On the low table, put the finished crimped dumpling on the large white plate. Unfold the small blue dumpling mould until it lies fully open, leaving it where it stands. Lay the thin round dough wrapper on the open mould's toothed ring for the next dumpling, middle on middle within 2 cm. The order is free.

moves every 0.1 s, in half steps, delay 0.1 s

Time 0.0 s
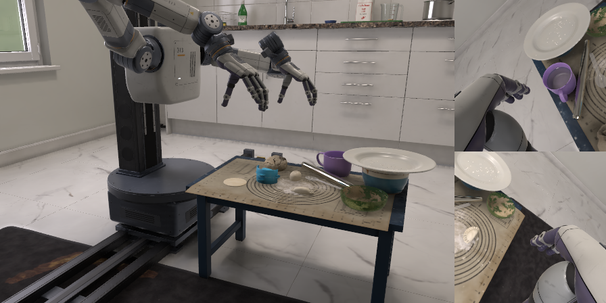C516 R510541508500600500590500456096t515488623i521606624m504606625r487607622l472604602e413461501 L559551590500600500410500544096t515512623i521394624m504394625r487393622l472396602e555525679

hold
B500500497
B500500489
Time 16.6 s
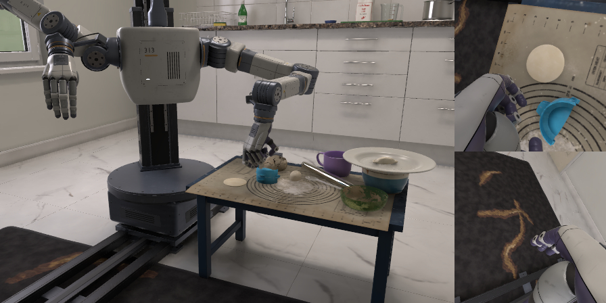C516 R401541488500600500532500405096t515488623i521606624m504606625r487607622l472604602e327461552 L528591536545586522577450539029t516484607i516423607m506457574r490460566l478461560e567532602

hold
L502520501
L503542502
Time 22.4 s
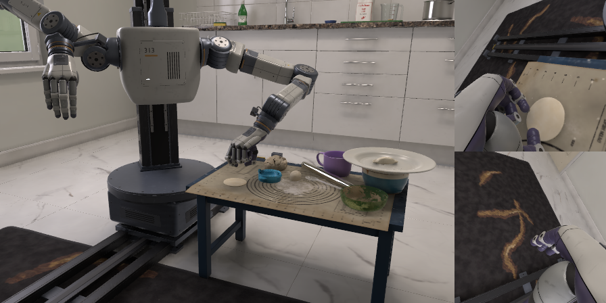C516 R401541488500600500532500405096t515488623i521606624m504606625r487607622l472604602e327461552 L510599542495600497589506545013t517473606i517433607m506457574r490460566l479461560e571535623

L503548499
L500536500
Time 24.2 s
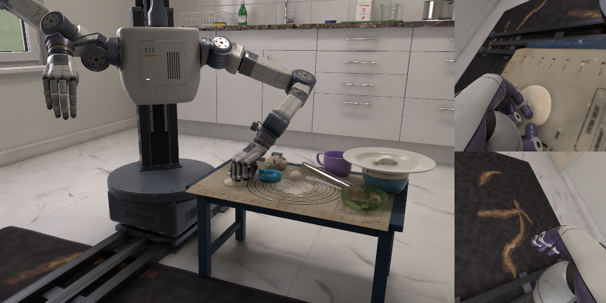C516 R401541487500600500532500405096t515488623i521606624m504606625r487607622l472604602e327461552 L510611542495600497589506545000t517465606i519445608m506457574r490460566l479461560e569540622

Lt500497500i501505499
Lt500497500i501504499
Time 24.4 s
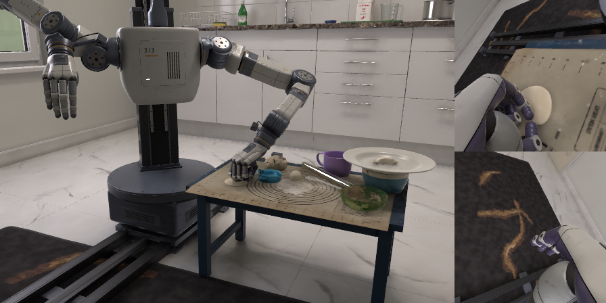C516 R401541488500600500532500405096t515488623i521606624m504606625r487607622l472604602e327461552 L510611542495600497589506545000t518464606i519447608m506457574r490460566l479461560e569540622

Lt500497500i500504499
Lt500496500i500504499
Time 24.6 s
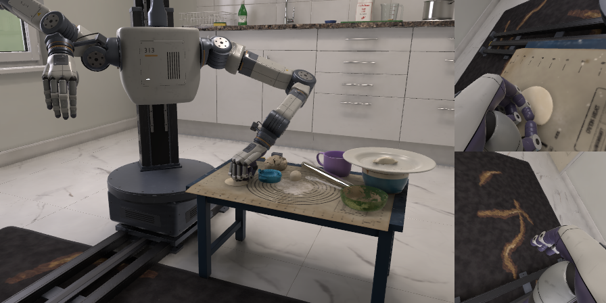C516 R401541488500600500532500405096t515488623i521606624m504606625r487607622l472604602e327461552 L510611542495600497589506545000t518462606i520449607m506457574r490460566l479461560e569540622

Lt500496500
Lt500499499i500501499
Lt501497498i501503498m500500498r500500497l500500498
Lm500500497
Lm500500497r500500497l501500497
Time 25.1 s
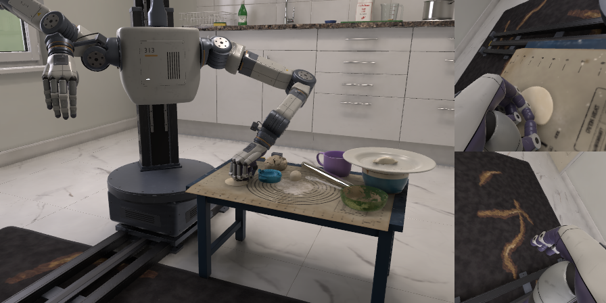C516 R401541488500600500532500405096t515488623i521606624m504606625r487607622l472604602e327461552 L510611542495600497589506545000t517462606i519450607m506457574r490460566l479461559e569540622

Lm500500497r500500497
Lm500500497r500500497l501499498
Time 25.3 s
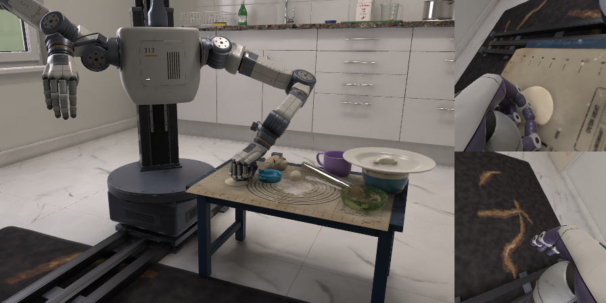C516 R401541488500600500532500405096t515488623i521606624m504606625r487607622l472604602e327461552 L510611542495600497589506545000t518461606i520450607m506457571r490460563l479461557e569540622

Lm500500497l500500498
Lm500500497r500499498l500500498
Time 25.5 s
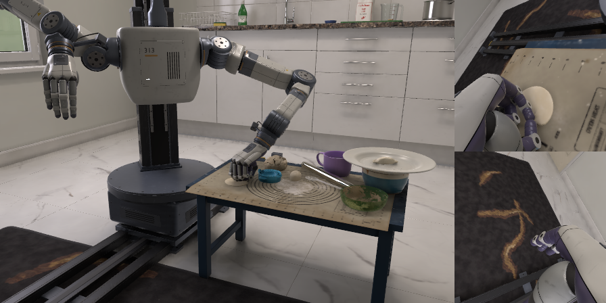C516 R401541488500600500532500405096t515488623i521606624m504606625r487607622l472604602e327461552 L510611542495600497589506545000t518461606i520450607m506457569r490460561l479460556e569540622

L500498500m500499498l500500498
L500490500
L502484501r500499499l500499499
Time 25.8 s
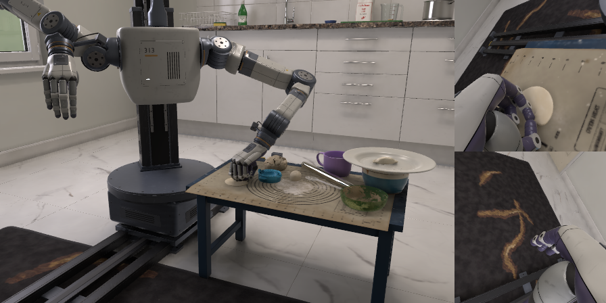C516 R401541487500600500532500405096t515488623i521606624m504606625r487607622l472604602e327461552 L510611542495600497589506545000t518461606i520450607m506456567r490459560l479460555e569540622

L502480501
L502484501
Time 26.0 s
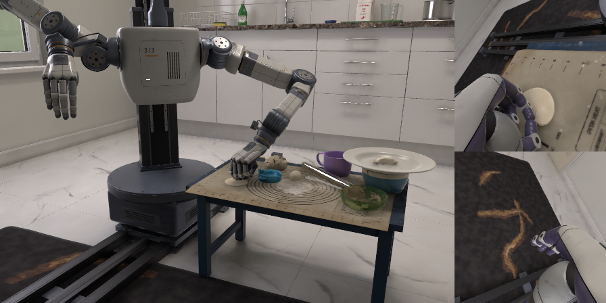C516 R401541487500600500532500405096t515488623i521606624m504606625r487607622l472604602e327461552 L510609542495600497589506545000t518461606i520450607m506456567r490459560l479460554e569540623

hold
hold
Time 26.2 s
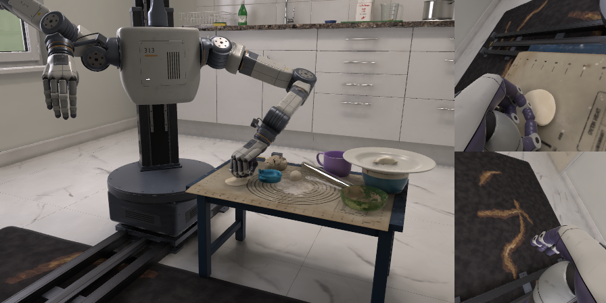C516 R401541487500600500532500405096t515488623i521606624m504606625r487607622l472604602e327461552 L510608543495600497589506545000t518461606i520450607m506456567r490458559l479459554e569539623

hold
L517462497
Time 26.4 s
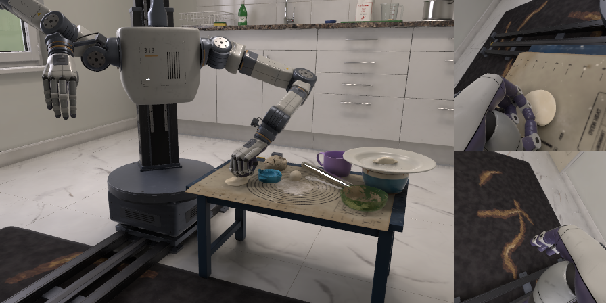C516 R401541487500600500532500405096t515488623i521606624m504606625r487607622l472604602e327461552 L510607543495600497589506545000t518461606i520450607m506456567r490458559l479459554e569539623

L535422494
L553402492
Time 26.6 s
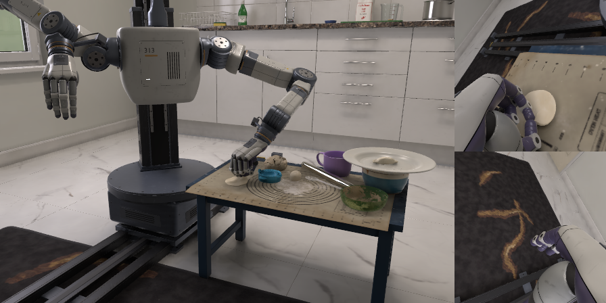C516 R401541487500600500532500405096t515488623i521606624m504606625r487607622l472604602e327461552 L511605543494600497589506545000t518461606i520450607m506456567r490458559l479459554e570538623

L561412494
L573444509e513458532
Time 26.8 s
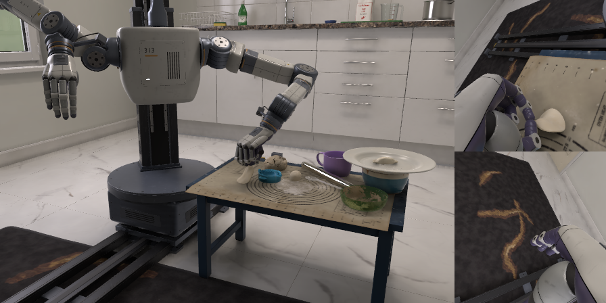C516 R401541488500600500532500405096t515488623i521606624m504606625r487607622l472604602e327461552 L516595542495600497589506545000t518461606i520451607m506456567r490458559l479459554e571533626

L580480528e510460543
L579522537
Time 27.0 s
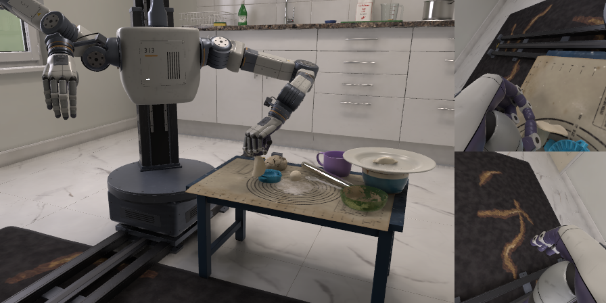C516 R401541487500600500532500405096t515488623i521606624m504606625r487607622l472604602e327461552 L523588542495600497589506545000t518461606i520451607m506456567r490458559l479459554e573529628

L569550533
L552564527
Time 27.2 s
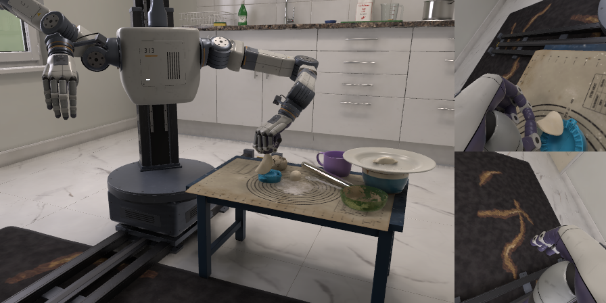C516 R401541488500600500532500405096t515488623i521606624m504606625r487607622l472604602e327461552 L531589546495600497589506545000t518461606i520451607m506456567r490458559l479459554e573526633

L537562520
L521548511
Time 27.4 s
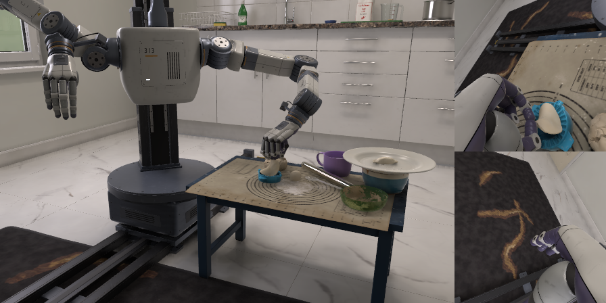C516 R401541487500600500532500405096t515488623i521606624m504606625r487607622l472604602e327461552 L537596549494600497589506545000t518461606i520451607m506456567r490458559l479459554e573526635

L509534504
L503518502
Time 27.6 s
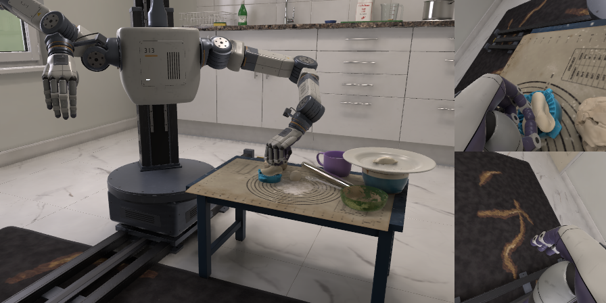C516 R401541487500600500532500405096t515488623i521606624m504606625r487607622l472604602e327461552 L539601550494600497589506545000t518461606i520451607m506456567r490458559l479459554e573528636

hold
hold
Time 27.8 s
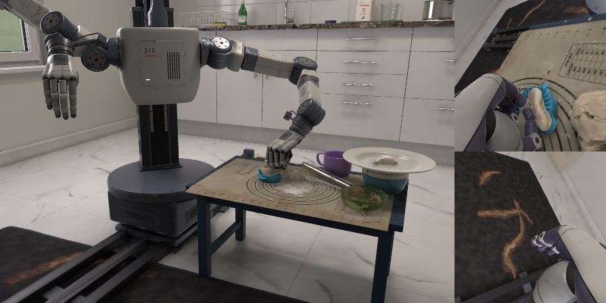C516 R401541487500600500532500405096t515488623i521606624m504606625r487607622l472604602e327461552 L540603551494600497589506545000t518461606i520451607m506456567r490458559l479459554e573528636

hold
Lt500497499i500502499
Lt500501499i499496500m500501503r500500502l500500502
Lt500505500i498490501m500500506r500501505l500500503
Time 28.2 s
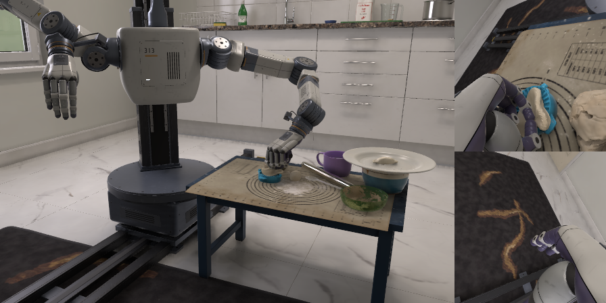C516 R401541487500600500532500405096t515488623i521606624m504606625r487607622l472604602e327461552 L540603551495600497589506545000t518461606i520451607m506456567r490458559l479459554e573528636

Lt500506501i499488501m500500504l500500504
Lt500505501i499491501m500500502r499500503
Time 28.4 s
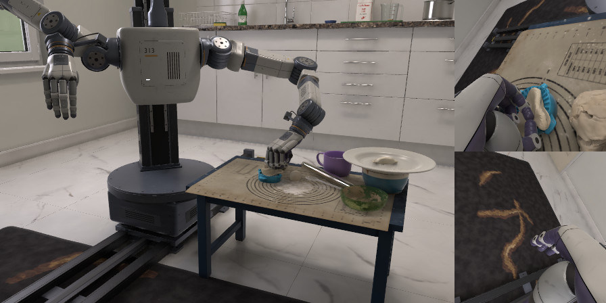C516 R401541487500600500532500405096t515488623i521606624m504606625r487607622l472604602e327461552 L540603551495600497589506545000t518462606i519447607m506456569r490459561l478459555e573528636

Lm500500502r500500502
Lm500500503r500500502l500501501
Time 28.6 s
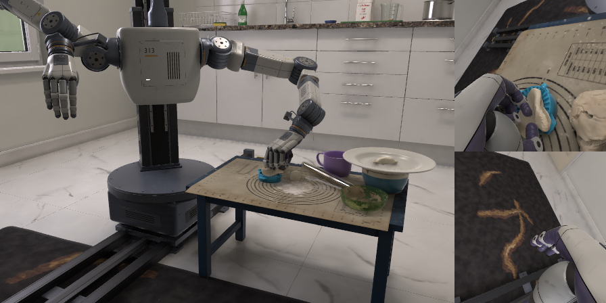C516 R401541487500600500532500405096t515488623i521606624m504606625r487607622l472604602e327461552 L540603551495600497589506545004t518466607i519439608m506456571r490459564l478459557e573528636

hold
L500494500
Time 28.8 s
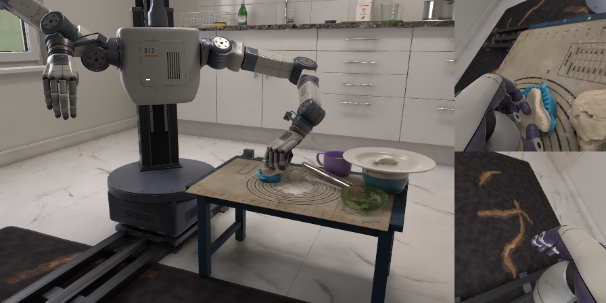C516 R401541487500600500532500405096t515488623i521606624m504606625r487607622l472604602e327461552 L540603551495600497589506545005t518467607i518438608m506456573r490459565l478460558e573528636

L500480500l501500501
L501466498t499512500i498489500l501500501
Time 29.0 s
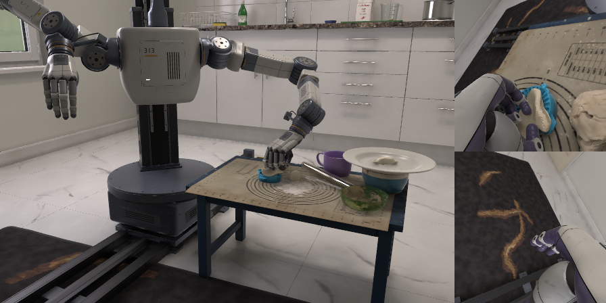C516 R401541487500600500532500405096t515488623i521606624m504606625r487607622l472604602e327461552 L540603551495600497589506545005t518467607i518438608m506456574r490459566l478460558e573528636

L501456498t499513501i498487500
L500452500t499510500i498489499l500501501
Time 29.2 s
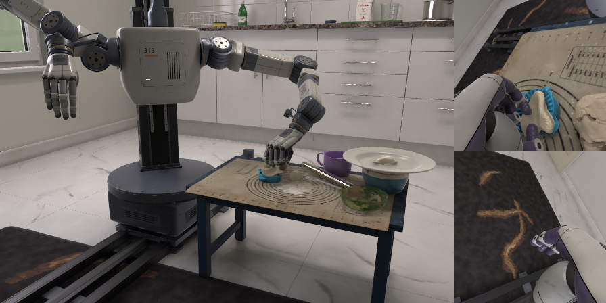C516 R401541487500600500532500405096t515488623i521606624m504606625r487607622l472604602e327461552 L540600551495600497589506545008t518469607i518436608m506456574r490459566l479460559e573527636

L499450502t499505499
L500458500
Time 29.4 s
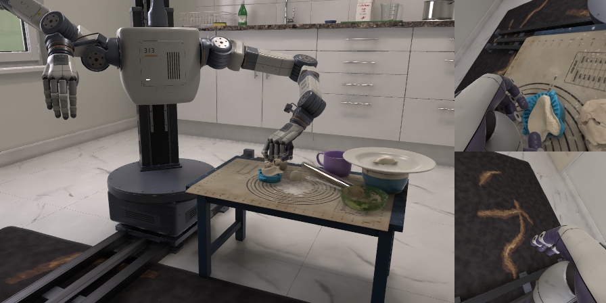C516 R401541487500600500532500405096t515488623i521606624m504606625r487607622l472604602e327461552 L540595551495600497589506545022t517479607i516426608m506456574r490459566l479461559e573525637

L500478500
hold
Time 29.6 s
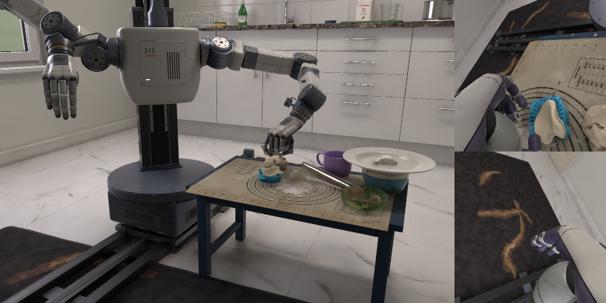C516 R401541487500600500532500405096t515488623i521606624m504606625r487607622l472604602e327461552 L540590551495600497589506545024t516480606i516425607m506456574r490459566l479461560e573524638

hold
hold
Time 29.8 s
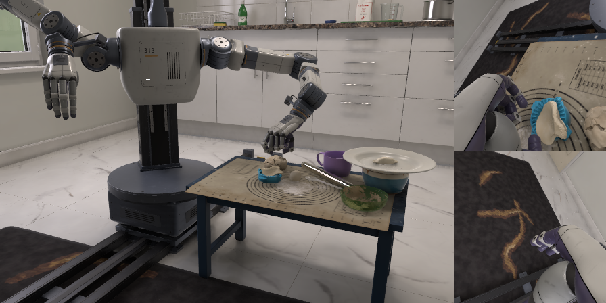C516 R401541487500600500532500405096t515488623i521606624m504606625r487607622l472604602e327461552 L540590551495600497589506545025t516481606i516425607m506456574r490459566l479461560e573524638

L513478506t499509508i499493508
L526456512t499510509
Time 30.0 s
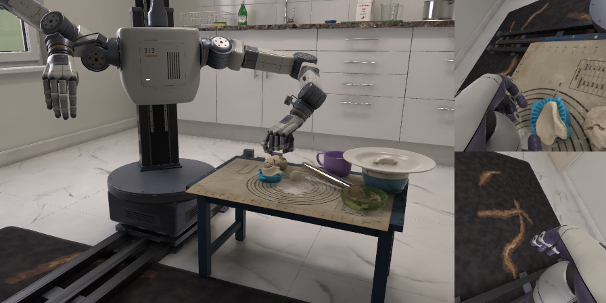C516 R401541487500600500532500405096t515488623i521606624m504606625r487607622l472604602e327461552 L540589551495600497589506545025t516481606i516425608m506456574r490459566l479461560e573524638

L540432519i499493507
L545424522t499504503i500496502
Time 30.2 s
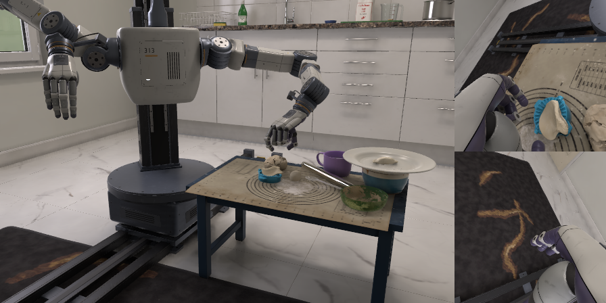C516 R401541487500600500532500405096t515488623i521606624m504606625r487607622l472604602e327461552 L543584552495600497589506545036t515489614i515419615m506456574r490459566l479461560e573522640

L542430520
L533448515
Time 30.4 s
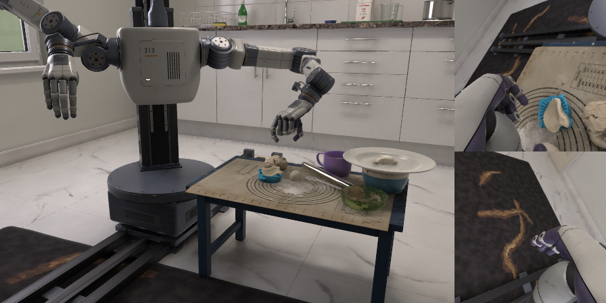C516 R401541487500600500532500405096t515488623i521606624m504606625r487607622l472604602e327461552 L548576555495600497589506545039t515491615i515417616m506456574r490459566l479461560e573518643

L519472508
L508490503
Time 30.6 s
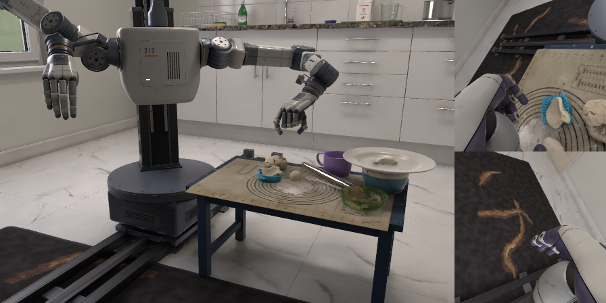C516 R401541487500600500532500405096t515488623i521606624m504606625r487607622l472604602e327461552 L550571556495600497589506545040t515491615i515416616m506456574r490459566l479461560e573516645

hold
hold
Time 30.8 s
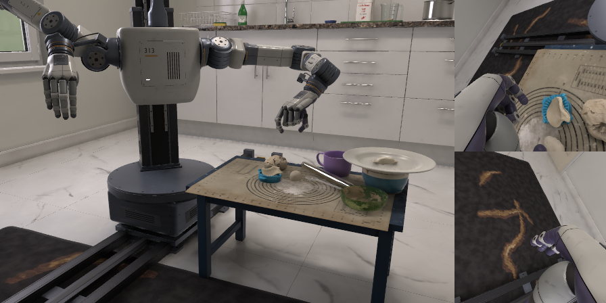C516 R401541487500600500532500405096t515488623i521606624m504606625r487607622l472604602e327461552 L551571556495600497589506545040t515491615i515416616m506456574r490459566l479461560e573515646

hold
hold
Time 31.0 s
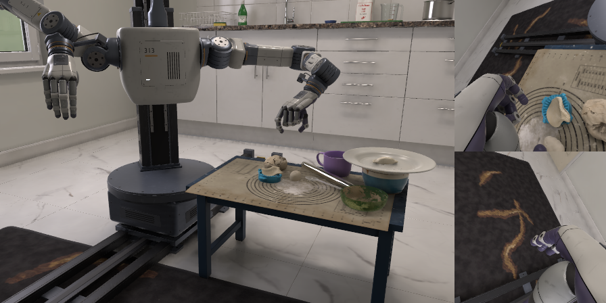C516 R401541487500600500532500405096t515488623i521606624m504606625r487607622l472604602e327461552 L551571556495600497589506545040t515491615i515416616m506456574r490459566l479461560e573515646

hold
hold
